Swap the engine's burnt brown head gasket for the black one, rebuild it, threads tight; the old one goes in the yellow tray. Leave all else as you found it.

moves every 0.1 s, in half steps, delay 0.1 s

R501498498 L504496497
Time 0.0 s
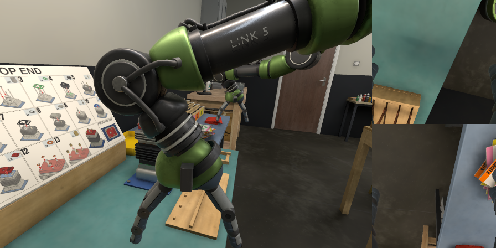C515 R561558492500600500400500509126t500425646i512574647m488574647e607482438 L502558310500600500600500491126t500575645i512426647m488426647e561462304

R501492498 L504492497e495486502
R501478498e496478503 L504478497e496474500
R504460497e497462501 L505460498e500464500
R504448497e497450501 L505446498e500452500
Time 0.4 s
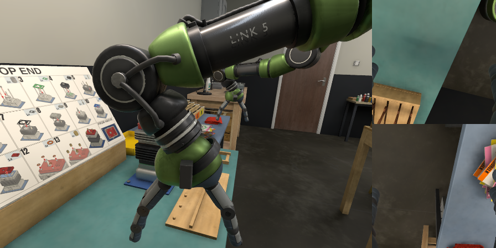C515 R561555492500600500400500509126t500425646i512574647m488574647e607480438 L501555310500600500600500491126t500575645i512426647m488426647e561460304

R504446497e496444503 L507444499e496442500
R504456497e496452503 L505454498e490444501
Re495468504 Le490460501
hold
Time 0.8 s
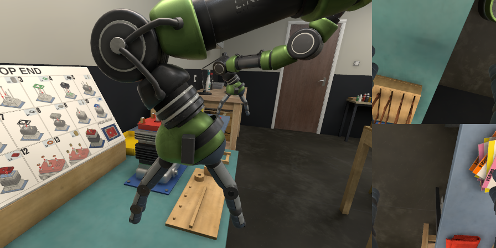C515 R562548492500600500400500509126t500425646i512574647m488574647e607472438 L502548310500600500600500491126t500575645i512426647m488426647e561452304

hold
hold
R501496498
hold
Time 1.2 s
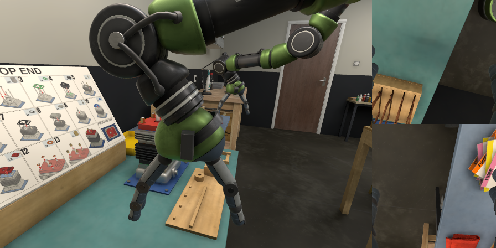C515 R561548492500600500400500509126t500425646i512574647m488574647e607472438 L501548310500600500600500491126t500575645i512426647m488426647e561452304

Rt500501500i500499500m500499500 Lt500498500i500502500m500502500
R503494499503498504500t500510500i500490500m500490500 L501496498502500508500t500490500i500510500m500510500
R504490497506494510500t500512500i500488500m500488500 L498492499503500520500t500488500i500512500m500512500
R504486497508490514500t500511499i500489499m500489499 L497488498502500529500t500489500i500511500m500511500
R505482496510488515500t500510499i500490499m500490499 L497486498504500534500t500489500i500511500m500511500
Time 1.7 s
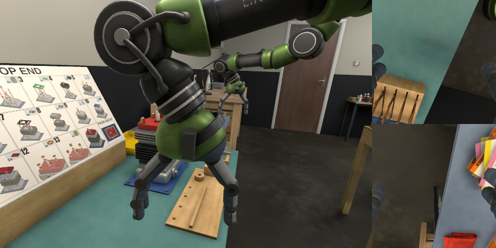C515 R561547492496600502400496507107t500437646i512561647m488561647e610474435 L500547310492600501599508491108t500563646i512438647m488438647e569460303

R505478496509490517500t500511500i500489500m500489500 L494482499503504531500t500489500i500511500m500511500
R504468493513500521500t500512500i500488500m500488500 L478476502501520514500t500489500i500511500m500511500
R500458491516512529500t500512500i500488500m500488500 L461466504496540495500t500489500i500511500m500511500
R498448487519526536500t500512500i500488500m500488500 L449456506490556490500t500489500i500511500m500511500
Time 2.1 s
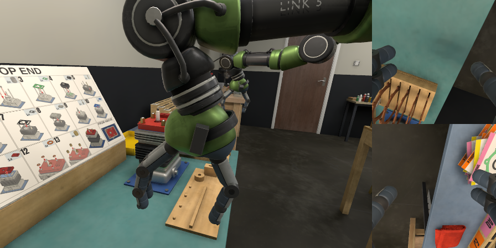C515 R562542491485598509401484505080t500451645i512548647m488548647e617478429 L497544311482598503596519482081t500550646i512451647m488451647e573464303

R496442482520534538500t500512500i500488500m500488500 L447450509488564493500t500489500i500511500m500511500
R496438475516540541500t500512500i500488500m500488500 L449444513488564498500t500489500i500512500m500512500
R495438468512544541500t500512500i500488500m500488500 L453440515488562498500t500489500i500512500m500512500
R490442460507550541500t500512500i500488500m500488500 L460436519488558498500t500488500i500512500m500512500
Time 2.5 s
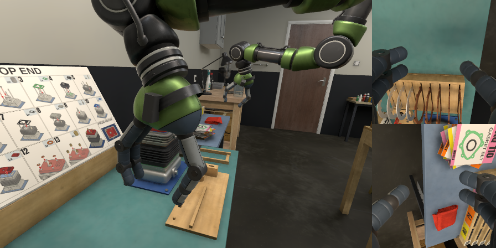C515 R560532488467591524410462522051t500465646i512534647m488534647e627482421 L488535313486599502584513448054t500536646i512465647m488465647e564455308

R484450455501554539500t500512500i500488500m500488500 L465436526490560494500t500488500i500512500m500512500
R478460449491556536500t500512500i500488500m500488500 L479436534490572485500t500487500i500513500m500513500
R476466445486558533500t500504499i500497499m500497499 L493440542493584476500t500495499i500504499m500504499
R472472443479560529500t500518494i500486496m500486496 L515448547494584478500t500482493i500514495m500514495
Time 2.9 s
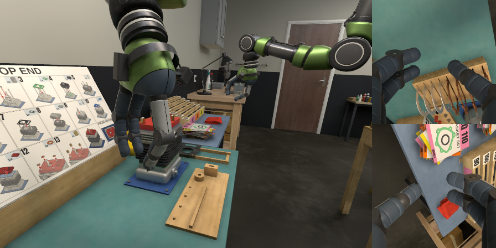C515 R556525481458584535432445548025t500479645i512521647m488521647e633483415 L483525318493600501558505419027t500523646i512478647m488478647e559448313

R471478441475562525500t500503500i500498500m500498500 L534456551496580486500t500496499i500503499m500503499
R472482439469560519500t500514495i500489497m500489497 L549464552497574494500t500485495i500512497m500512497
R473484437464558515500t500496503i500501502m500501502 L555470554498572499500t500504503i500498502m500498502
R472486439462556511500t500506498i500494499m500494499 L556476556500572500500t500494498i500505499m500505499
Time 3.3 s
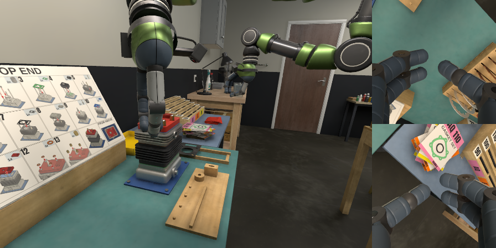C515 R551522471460584536460448576006t500489642i512513645m488513645e634483413 L489519327500600500517500402007t500511642i512487644m488487644e569457318

R470488440460554505500t500493503i500504502m500504502 L554482555500572500500t500507503i500496502m500496502
R467490440462550499500i500503501m500503501 L553486557500572500500
R465490439462546495500 L553490557500572500500
R468492439462542490500 L555492558500572500500
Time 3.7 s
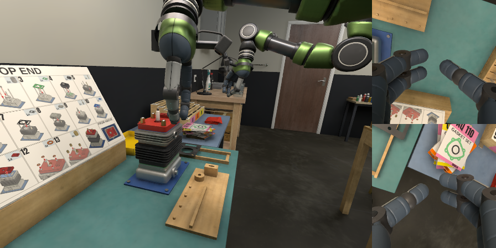C515 R545520461469591528486466593015t500483645i512516646m488516646e631483415 L498516336500600500476500403016t500517645i512484646m488484646e582467319

R468494439462538486500 L555492558500572500500
R470494440466534483500 L555494558500572500500
R470496440468528480500 L555496558500570500500
R470496440471524477500 L553496557500570500500
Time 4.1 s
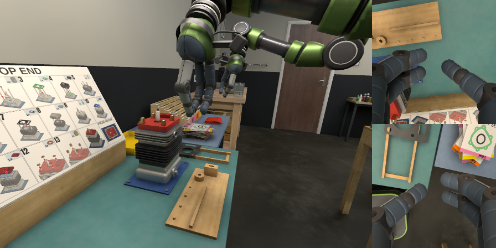C515 R540520451481597514504486599016t500483645i512516646m488516646e624482418 L507516346500600500439500420017t500518645i512483646m488483646e592473319

R468496439474522476500 L553498557500570500500
R469496441479520477500 L553498557502572501500
R470498442483520477500 L554500555502572501500
R473498446488526484500 L550498553502572501500
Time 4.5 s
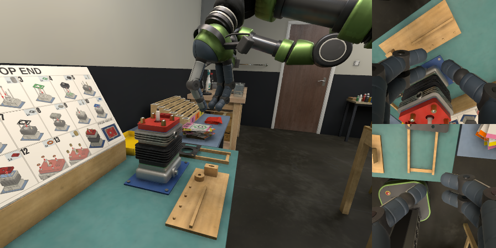C515 R535520441496600503515498599016t500483645i512516646m488516646e616479420 L515515356500600500413500451017t500518645i512483646m488483646e601477317

R477498451493534492500 L546498549500570500500
R481498455497540498500 L541498541500570500500
R483498461500544500500 L537498537500570500500
R486498467500544500500 L531498531502570501500
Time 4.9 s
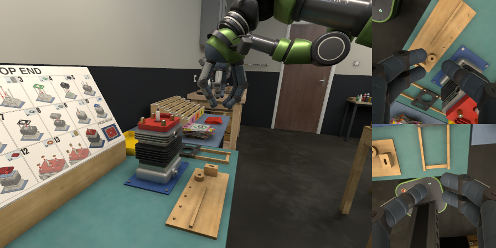C515 R531520434500600500535500594016t500483645i512516646m488516646e616480418 L522515364500600499401500490017t500518645i512483646m488483646e607479315

R486498472501540503500 L525500525502564501500
R490498476501528503500 L519498520502546501500
R494498483 L515500515
R497498489500506500500 L511498509
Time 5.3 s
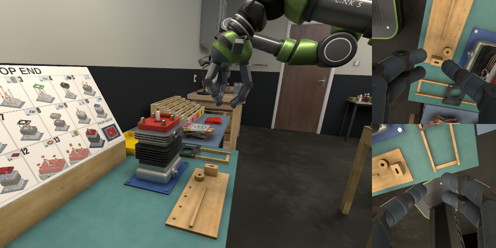C515 R529520430500600500551500586016t500483645i512516646m488516646e618480416 L525515368499600500402499519017t500518645i512483646m488483646e610480314

hold
hold
R501498498
hold
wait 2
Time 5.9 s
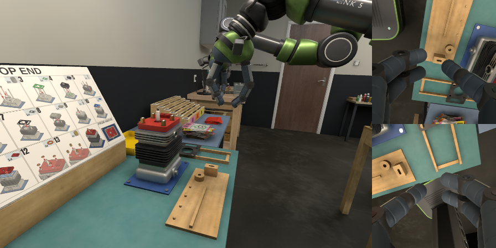C515 R528520430500600500552500585016t500483645i512516646m488516646e618480416 L526515368500600500402499520017t500518645i512483646m488483646e610480314

hold
R504496497 L504498497
hold
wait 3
R502498497 B506503494
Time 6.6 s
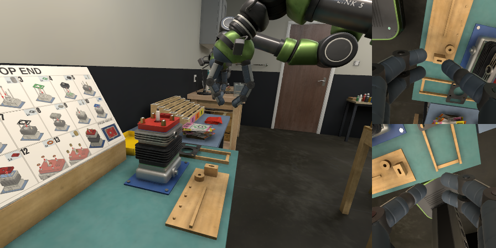C515 R529520430500600500552500585016t500483645i512516646m488516646e618480416 L526515368499600500402499520017t500518645i512483646m488483646e611480313

B517509484
B529516472
B538520464
B545523457
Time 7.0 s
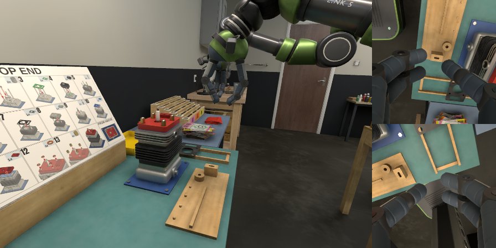C515 R526519434500600500557500582016t500483645i512516646m488516646e611480414 L520515373499600500403499525017t500518645i512483646m488483646e596480312

B549525454
L500500500 B549526453
B547524455
B541521460
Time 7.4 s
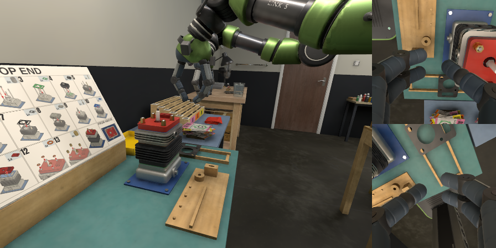C515 R514520442501600500568499573016t500483645i512516646m488516646e598480411 L499516383500600500408500539017t500518645i512483646m488483646e569480313

B532517468
B522512478
L507496499500500500500 B511506489
hold
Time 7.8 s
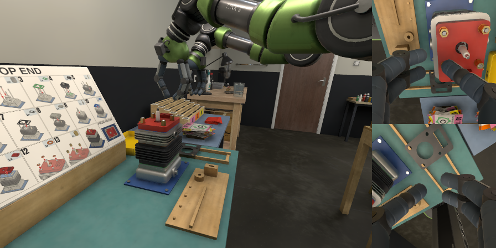C515 R509520449500600500574500567016t500483645i512516646m488516646e592480410 L489516391500600500412500547017t500518645i512483646m488483646e555480314

L507496499
hold
hold
hold
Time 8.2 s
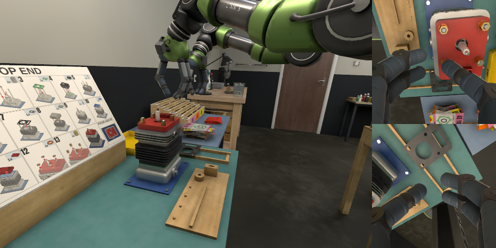C515 R511519449500600500574500567016t500483645i512516646m488516646e592480411 L491515391500600500412500547017t500518645i512483646m488483646e556480315

hold
hold
hold
hold
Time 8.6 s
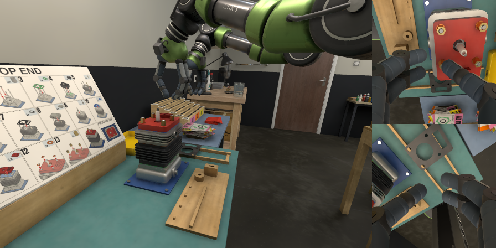C515 R509520449500600500574500567016t500483645i512516646m488516646e592480411 L490515391500600500412500547017t500518645i512483646m488483646e555480315

hold
hold
hold
hold
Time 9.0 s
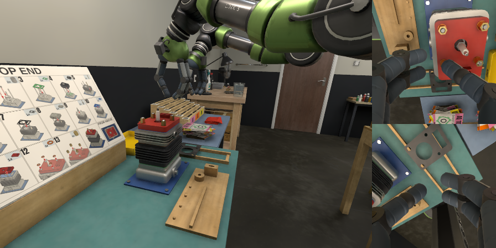C515 R510520449500600500574500567016t500483645i512516646m488516646e592480411 L490515391500600500412500547017t500518645i512483646m488483646e555480315

B505503500
B513510500
B520515500
B518514500
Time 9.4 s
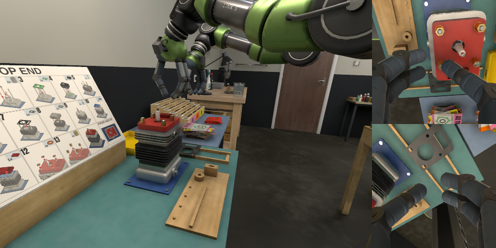C515 R507519448500600500574500567016t500483645i512516646m488516646e586480409 L487515391499600500412500547017t500518645i512483646m488483646e549480313

hold
hold
hold
hold
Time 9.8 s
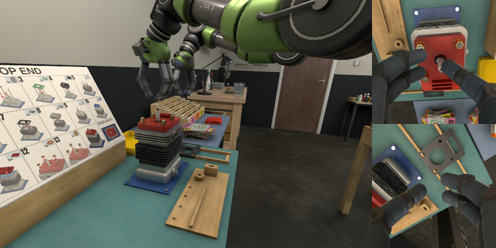C515 R499520446501600500574499567016t500483645i512516646m488516646e583481408 L479516388501600501411500547017t500518645i512483646m488483646e547480312

hold
hold
hold
hold
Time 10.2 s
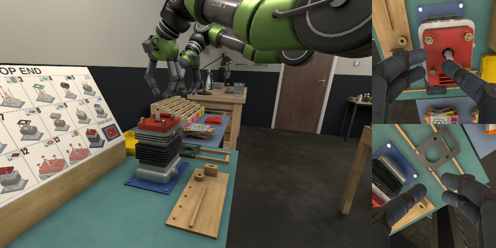C515 R502520447500600500574500567016t500483645i512516646m488516646e583480409 L483515389500600500412500547017t500518645i512483646m488483646e547480313

hold
hold
hold
hold
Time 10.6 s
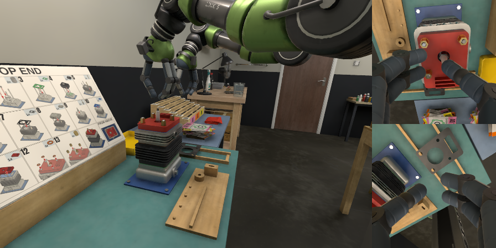C515 R501520447500600500574500567016t500483645i512516646m488516646e583480408 L481515389500600500412500547017t500518645i512483646m488483646e547480312

hold
Rt500494500i500506500m500506500 L479520504500496500500
Rt500486500i500514500m500514500 L460538510500494500500t500495498i500503499m500503499
Rt500479500i500521500m500521500 L446554515500490500500t500499500i500501500m500501500
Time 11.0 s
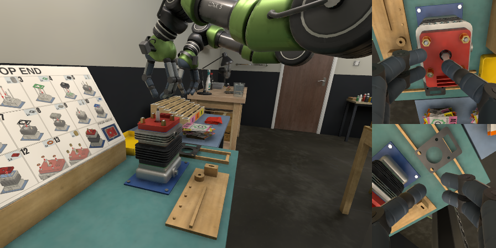C515 R502520447500600500574500567022t500479645i512519646m488519646e583480408 L480517389500600500411500546017t500517645i512483646m488483646e546480314

Rt500475500i500525500m500525500 L445558517500486500500t500495498i500504499m500504499
Rt500474500i500527500m500527500 L450552516500486500500t500490496i500509497m500509497
Rt500476500i500525500m500525500 L461544513502488501500t500499500i500501500m500501500
L476528505502492501500t500505503i500497502m500497502
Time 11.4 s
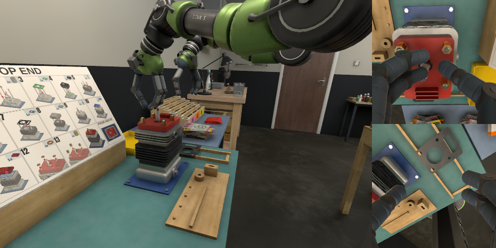C515 R501520447500600500574500567082t500450646i512549647m488549647e583480408 L471526393501600500408501539003t500510642i512490644m488490644e541477318

Lt500507503i500495502m500495502
hold
hold
hold
